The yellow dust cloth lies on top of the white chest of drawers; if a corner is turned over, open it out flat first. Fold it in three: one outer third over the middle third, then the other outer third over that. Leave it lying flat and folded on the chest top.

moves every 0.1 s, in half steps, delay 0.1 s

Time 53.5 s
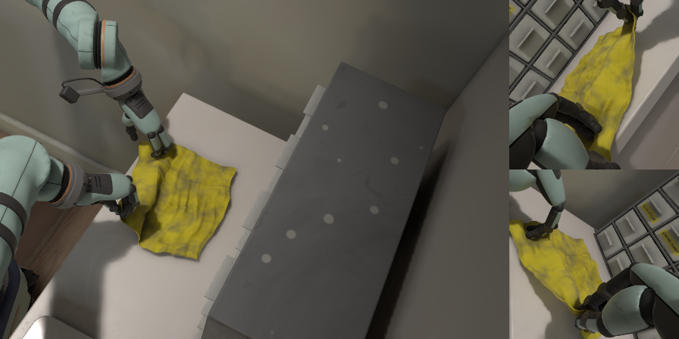C560 R477705342516599494596486526000t514534605i520543606m506539606e438639269 L482717381502600499418502558043t513487604i518431605m503431604e416687450

L491504505491500486500m500496501
L491506505486500481500e457536509
L491508505482500476500i500500501m500500501e445546507
L490508503481500472500i500504500m500502501e440548504
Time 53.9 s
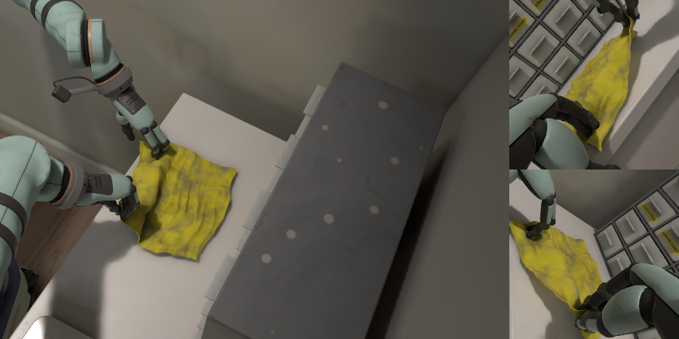C560 R477705342516599495596486526000t514534605i520543606m506539606e438639269 L481718381515598489420519557046t513487604i518428605m504428605e406693452

L492508502483500474500i500505500m500503501e443546499
L494506502485500478500m500504501
L496502501491500486500i500502500m500505500
Lm500506500
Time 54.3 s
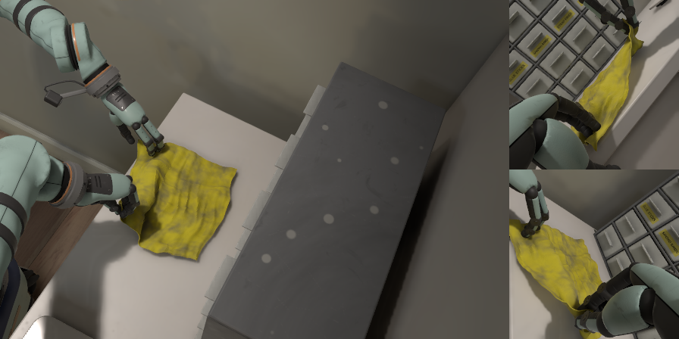C560 R477705342516599495596486526000t514534605i520543606m506539606e438639269 L480719382531593478424537554043t513487604i518433605m503430606e396701452

Li500501500
Lm500505499
L499500498500500500500t500498500i500502500
L501502497493500492500t500496500i500505500m500506499
L503504495486500483500t500496500m500505500
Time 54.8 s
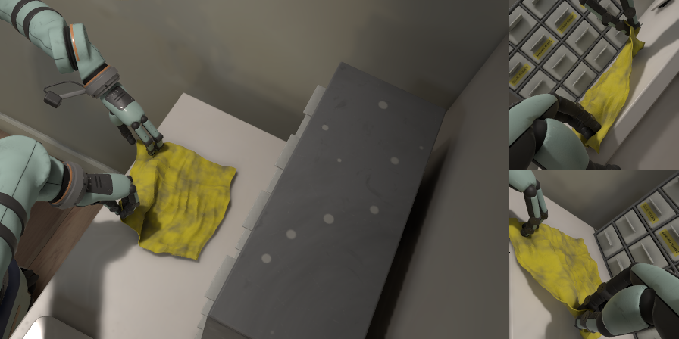C560 R477705342516599494596486526000t514534605i520543606m506539606e438639269 L481719381534591476426541553039t513486604i518435605m503434605e394702452

L501504496485500478500t500496500i500505500m500505500
L501504497484500476500t500496500i500505500m500505500
L499504498485500478500m500505500
L498502501487500479500t500496500i500504500m500505500
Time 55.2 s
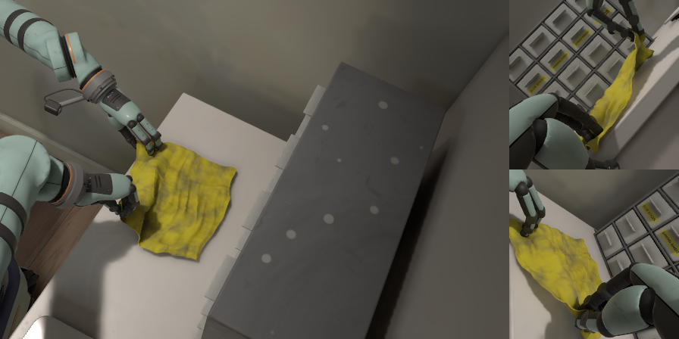C560 R477705342516599494596486526000t514534605i520543606m506539606e438639269 L482720381550579465436561546029t513481604i518440605m503439605e387709449

L498498501491500484500t500496500i500505500m500505500
L496496501493500492500t500496500i500505500m500505500
L494494502t500496500i500505500m500505500
L494492502t500496500i500506500m500505500
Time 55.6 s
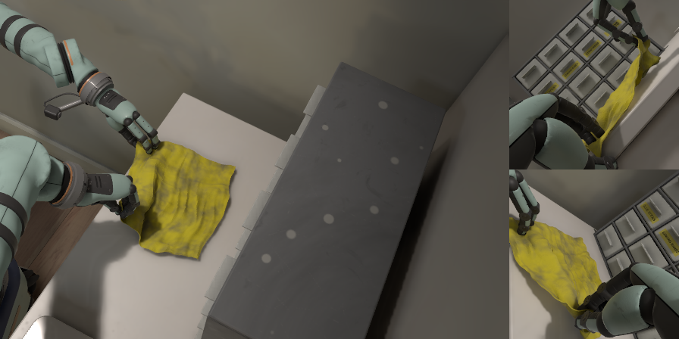C560 R477705342516599494596486526000t514534605i520543606m506539606e438639269 L481719381554575461439567543021t513477604i518444606m503444606e383710449

L496492501503500501500t500496500i500506500m500506500
L497490499504500507500t500496500i500506500m500506500
L499488496509500514500t500496500i500507499m500506499
L501486496514500519500t499496500i500507499m500506499
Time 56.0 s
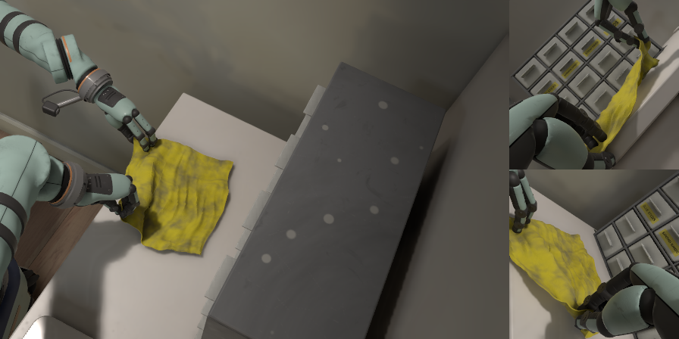C560 R477705342516599494596486526000t514534605i520543606m506539606e438639269 L481718381550579464436561546009t513473604i518451606m503450606e385708450

R496498499499502498500 L501488497517500522500t499496500i500506500m500506500
R494498500499504498500 L501488496515500522500t500496500i500505500m500505500
R490498501499504498500 L501490496512500519500t500495500i500505499m500505500
R488498502499504498500 L501492497511500515500t500495500i500506498m500506499
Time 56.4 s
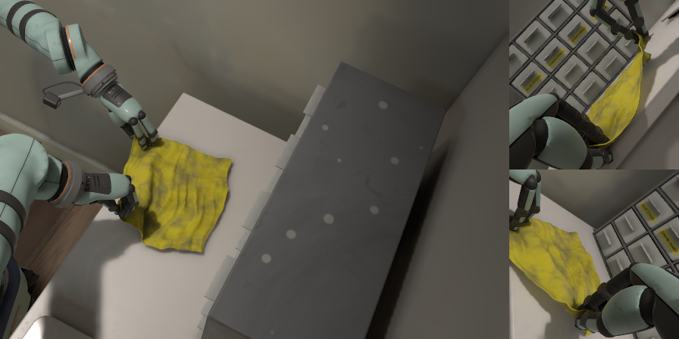C560 R476705343517598494596484523000t514534605i520543606m506539606e438639270 L481717381535590475426543552000t513468605i518457605m503457606e394702452

R485500500501506497500e500492513 L500492500510500512500t500495500m500506500
R484500501501508497500e498484520 L500490500509500510500t500493500
R482500504501508497500e498486520 L504488499511500513500t500494499i499502500m501502499
R482500502501508497500e497488524 L506486500514500517500t501487495i499507497m501505497
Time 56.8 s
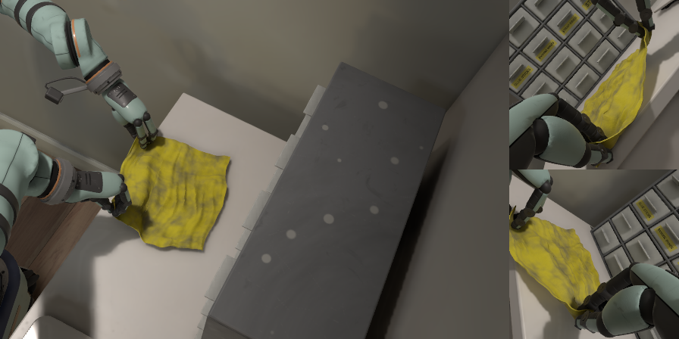C560 R473706343519598493597483518000t514534605i520543606m506539606e437635274 L482716381528594481423534555000t512468606i518457606m503459607e401697453

R482504502499506498500e498490520 L506484500514500519500t502479493i498513495m501508496
R483508499e498494515 L506484500514500519500t502477492i498514494m501509496
R485508498e498496515 L506486500514500519500
R487506500e498494513 L504484501514500517500
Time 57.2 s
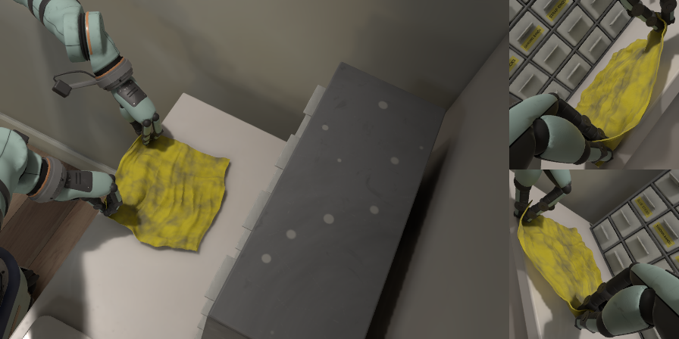C560 R470708344519598493597482516000t514534605i520543606m506539606e437633277 L483713382514599492420516557000t513467606i519458605m506459607e410689453

R489504499e497492511 L502486499511500513500t501477491
R491502499e498494507 L500490500507500508500
L500494500
L499496498503500501500
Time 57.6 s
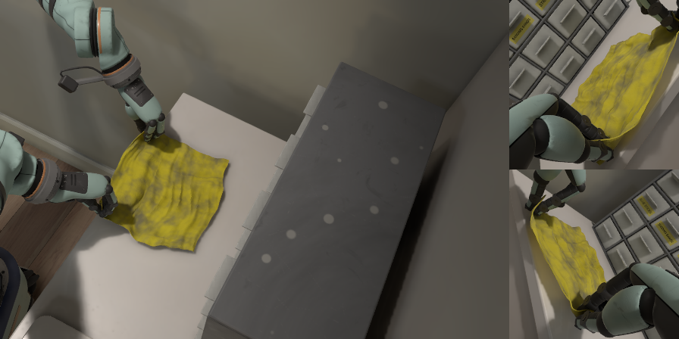C560 R469709344519598493597482516000t514534605i520543606m506539606e436631279 L484712383507600497419507558000t514467606i519458605m507459607e414685452

hold
hold
hold
hold
R499496498503502503500 L499496498501500504500
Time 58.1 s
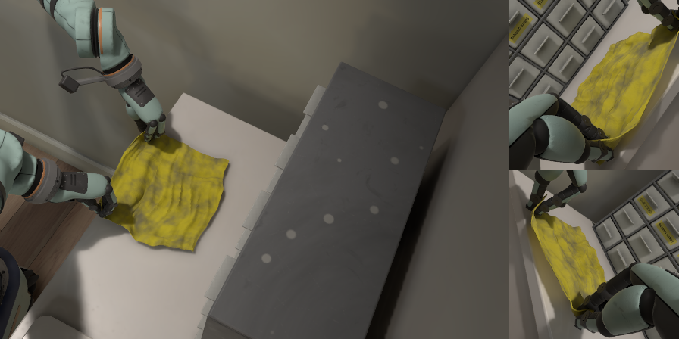C560 R469709344519598493597482516000t514534605i520543606m506539606e436631279 L484712383506600498419507558000t514467606i519458605m507459607e415685452

R503494497506502511500 L501494497503500510500
R506492494506502519500 L505492494505498515500
R508492493507504523500 L508492493509498520500
R510490493510504524500 L508490493510500524500
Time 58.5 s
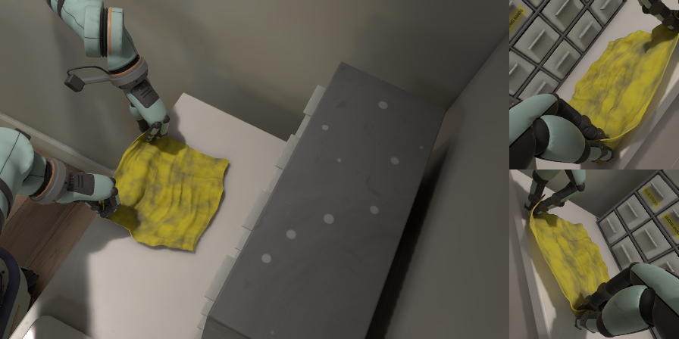C560 R470708343507600497599494513000t514534605i520543606m506539606e437633274 L485711382495600502418495557000t514467606i519458605m507459607e420681449

R510490493510504526500 L508490493508498525500
R511490494511504528500 L509490495508498525500
R511490494511504528500 L509490495510498524500
R514490491510504526500 L510490493510498524500
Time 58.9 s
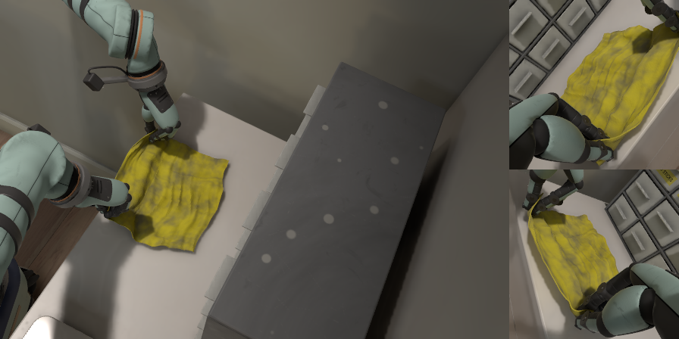C560 R472707343485599505598514510000t514534605i520543606m506539606e437636269 L487710381476597508420476555000t514467606i519458605m507459607e429676443

R519494488508504527500 L514492491510500524500
R521494487507504527500 L518494490510500524500
R522494489508506527500 L518494490510498524500
R522494489508506527500 L518494490509498522500
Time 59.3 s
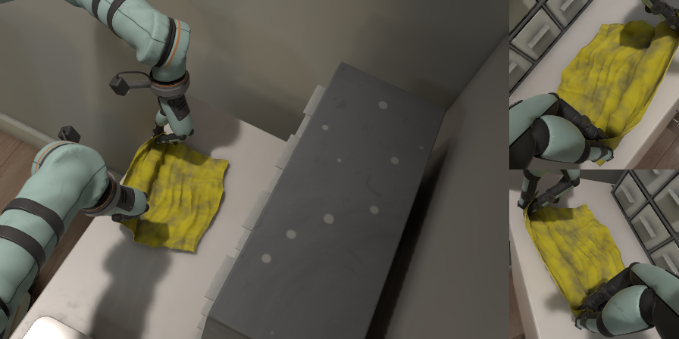C560 R477706340463592513593536508000t514534605i520543606m506539606e438640267 L491709380455588515428455552000t514467606i519458605m507459607e438672434

R524498488507504527500 L518496490509498522500
R529504485507504527500 L520500490510498524500m497509495
R534512483507504527500 L522506489509498522500
R536522482506504525500 L523512486509498520500
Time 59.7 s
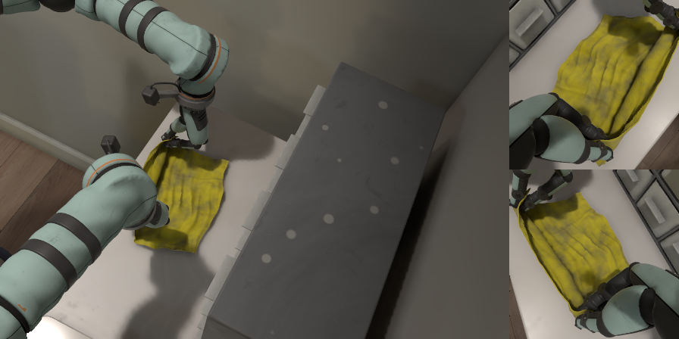C560 R483707338446583517584553508000t514534605i520543606m506539606e439646271 L495709378441579519436440548000t513466606i519458605m503460607e445668422

R533530483507504523500 L519518488509498520500
R524530488505502517500 L512518492507500515500
R512524492503500510500 L506512494505502509500
R503512495 L499506498
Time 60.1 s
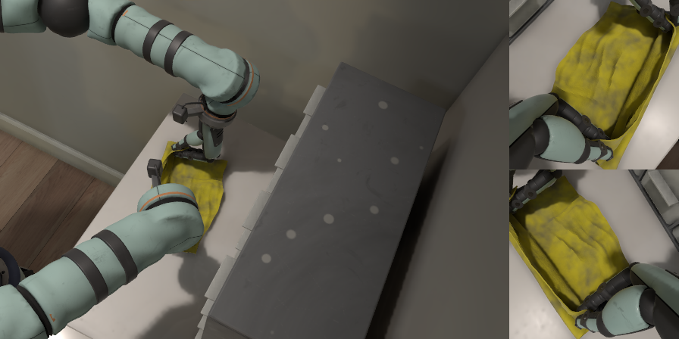C560 R489714336435573521576564509000t514534605i520543606m506539606e440654279 L498714376432570523444430545000t514466606i519458605m502461606e449668410

hold
hold
hold
L497496499
